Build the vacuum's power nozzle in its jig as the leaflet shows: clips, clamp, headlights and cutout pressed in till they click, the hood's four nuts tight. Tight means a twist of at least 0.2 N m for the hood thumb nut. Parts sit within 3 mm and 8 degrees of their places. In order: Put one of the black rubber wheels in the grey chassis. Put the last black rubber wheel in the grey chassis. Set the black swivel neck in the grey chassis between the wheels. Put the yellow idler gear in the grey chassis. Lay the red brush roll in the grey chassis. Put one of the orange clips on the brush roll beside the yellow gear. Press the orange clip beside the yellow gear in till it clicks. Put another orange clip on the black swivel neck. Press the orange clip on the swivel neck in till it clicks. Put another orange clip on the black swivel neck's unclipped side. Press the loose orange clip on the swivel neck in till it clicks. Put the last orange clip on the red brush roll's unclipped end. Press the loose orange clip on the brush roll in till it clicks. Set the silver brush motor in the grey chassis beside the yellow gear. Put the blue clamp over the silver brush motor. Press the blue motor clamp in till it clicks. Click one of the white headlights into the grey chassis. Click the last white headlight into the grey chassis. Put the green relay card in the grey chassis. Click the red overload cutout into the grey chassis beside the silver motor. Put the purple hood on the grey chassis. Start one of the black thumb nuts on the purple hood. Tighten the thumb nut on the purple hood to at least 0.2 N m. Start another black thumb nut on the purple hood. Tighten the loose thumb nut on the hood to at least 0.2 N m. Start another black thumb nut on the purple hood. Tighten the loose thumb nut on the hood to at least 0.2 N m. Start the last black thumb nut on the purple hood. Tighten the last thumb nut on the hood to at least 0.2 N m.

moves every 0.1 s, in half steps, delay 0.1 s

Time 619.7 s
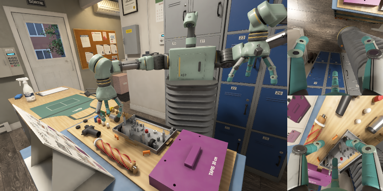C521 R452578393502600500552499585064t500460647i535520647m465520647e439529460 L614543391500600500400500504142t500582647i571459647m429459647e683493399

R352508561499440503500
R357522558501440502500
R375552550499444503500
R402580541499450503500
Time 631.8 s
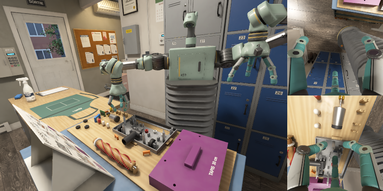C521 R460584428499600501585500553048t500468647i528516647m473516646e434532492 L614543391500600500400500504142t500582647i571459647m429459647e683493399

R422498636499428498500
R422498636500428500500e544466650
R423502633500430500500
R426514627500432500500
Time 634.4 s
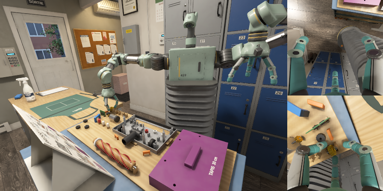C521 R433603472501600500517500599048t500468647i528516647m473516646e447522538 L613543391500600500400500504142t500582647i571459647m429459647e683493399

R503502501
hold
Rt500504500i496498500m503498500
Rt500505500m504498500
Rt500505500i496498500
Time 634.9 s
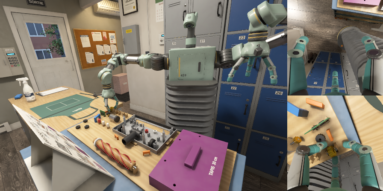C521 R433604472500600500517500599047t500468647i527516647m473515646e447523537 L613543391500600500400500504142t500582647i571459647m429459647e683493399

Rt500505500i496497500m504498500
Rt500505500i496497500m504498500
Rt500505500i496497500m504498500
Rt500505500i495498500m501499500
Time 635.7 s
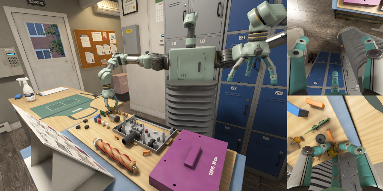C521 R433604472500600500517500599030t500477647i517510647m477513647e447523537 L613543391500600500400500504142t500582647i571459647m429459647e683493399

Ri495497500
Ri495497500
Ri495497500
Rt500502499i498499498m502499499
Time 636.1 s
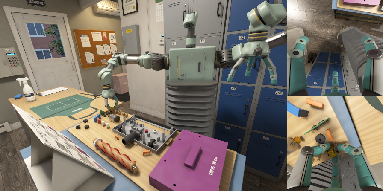C521 R433604472500600500517500599027t500477647i512507647m477513647e447523537 L613543391500600500400500504142t500582647i571459647m429459647e683493399

Rt500506498i495497496m507496497
Rt500508497i492495494m510494496
hold
Rm508495497
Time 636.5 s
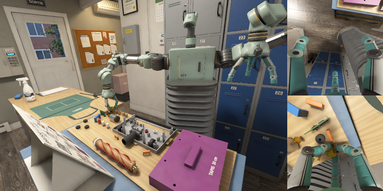C521 R433604472500600500517500599023t500479646i511506646m478513646e447523537 L613543391500600500400500504142t500582647i571459647m429459647e683493399

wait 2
R502494504i493496497
R502492504
R502488504
R501484502
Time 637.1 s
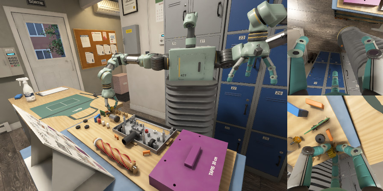C521 R433604472500600500517500599023t500479646i510506646m479513646e447523538 L613543391500600500400500504142t500582647i571459647m429459647e683493399

R501482502
R501474502
R501452502
R504422498
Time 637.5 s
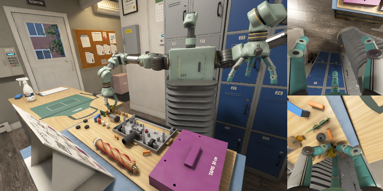C521 R432601472500600500517500599023t500479646i510506646m479513646e447522538 L613543391500600500400500504142t500582647i571459647m429459647e683493399

R517392485e501484497
R536378465e490488480
R565396433t500508497i492496496m509494496e470504448
R588426406t500509496i491495495m510493496e453516412
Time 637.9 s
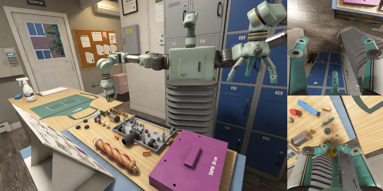C521 R435584469500600500517500599023t500479646i510506646m479513646e448519539 L613543391500600500400500504142t500582647i571459647m429459647e683493399

R605460387t500510496i490495494m512493495e440534382
R612482379
R614494378t500508497i492496496m510493496
R617498379499500498500t500506498i494497497m508494497
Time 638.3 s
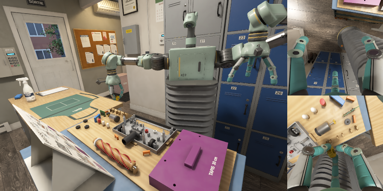C521 R452577450500600500517500599022t500479646i510506646m479513646e439523522 L613543390500600500400500504142t500582647i571459647m429459647e683493399

R615506380
R609520387
R582560413
R552598448
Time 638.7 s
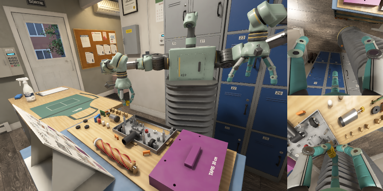C521 R471579430501600500517500599023t500479646i510506646m478513646e434532492 L614543391500600500400500504142t500582647i571459647m429459647e683493399

R523612480499502498500
R508600498t500508496i493496496m510494495
R501562502t500509496i492495496m512493495
R501530502t500510496i491495495
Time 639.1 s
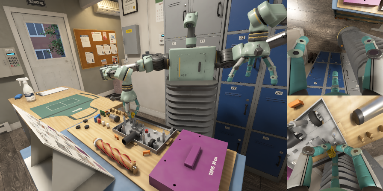C521 R475596425501600500517500598022t500479646i510506646m479513646e435541483 L614543391500600500400500504142t500582647i571459647m429459647e683493399

Rt500509496m512492495
R503498501t500506497i494497497m508494496
hold
Rt500506498m508494497
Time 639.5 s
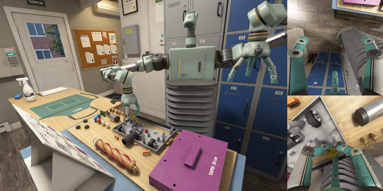C521 R475599425501600500517500598022t500479646i510506646m479513646e435543483 L614543390500600500400500504142t500582647i571459647m429459647e683493399

hold
hold
R499498503
hold
hold
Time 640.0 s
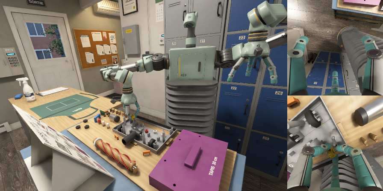C521 R475599425501600499517500598022t500479646i510506646m479513646e435542484 L614543391500600500400500504142t500582647i571459647m429459647e683493399

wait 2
R501498502498498501500
R502502499
R502506499
R503510501
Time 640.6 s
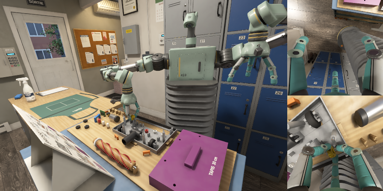C521 R475599425501600499517501599022t500479646i510506646m479513646e435542484 L614543391500600500400500504142t500582647i571459647m429459647e683493399

R501510502
R501510502
R501510502
R501510502
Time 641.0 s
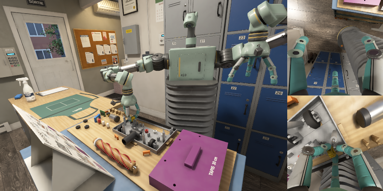C521 R475601425501600499517501599022t500479646i510506646m479513646e435543484 L614543391500600500400500504142t500582647i571459647m429459647e683493399

R501510502
R501510502
hold
hold
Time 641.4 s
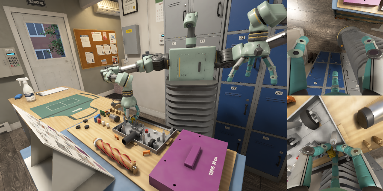C521 R475604425501600499517501599022t500479646i510506646m479513646e435544484 L614543391500600500400500504142t500582647i571459647m429459647e683493399

hold
Rt500506498i496498498m507495497
Rt500502499i499499499m502498499
R504496503t500499500i501500500m499500500
R502490504t500498500i502501500m498501500
R501464502t500497500i503502500m497502500
R500432496t500500499i500501500m500500499
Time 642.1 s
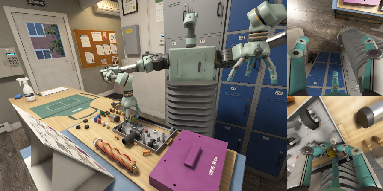C521 R475603425501600499517501599026t500477647i512507646m477514646e435544484 L614543391500600500400500504142t500582647i571459647m429459647e683493399

R496402473500508500500t500496500i505503500m496502500
R490396443500516500500t500487500i518510500m489506500e502468441
R480418401500526500500t500483501i522513501m485508501
R473448366500532500500i519511500m489506500
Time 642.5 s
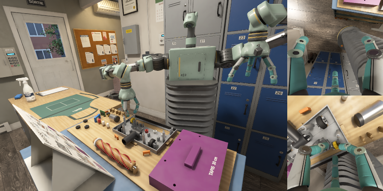C521 R474589419501600498522501598043t500469646i521512646m471517646e435540480 L614543391500600500400500504142t500582647i571459647m429459647e683493399

R468476347503536501500m496502500
R465490341501536502500
R465496341501536502500
R465500341499536503500
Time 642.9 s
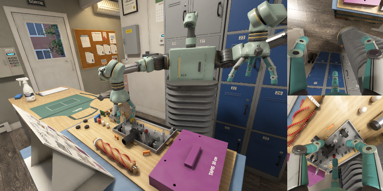C521 R468584394501600500541500591066t500459647i535521646m464521647e440538461 L614543390500600500400500504142t500582647i571459647m429459647e683493399

R468508347499536503500
R468522357499534503500
R477542393499528503500
R484558435499518503500
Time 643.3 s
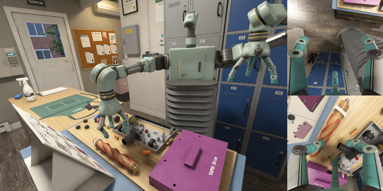C521 R462586368501600501559499581066t500459647i535521646m464521647e450537440 L614543391500600500400500504142t500582647i571459647m429459647e683493399

R493548472
R496528493
hold
hold
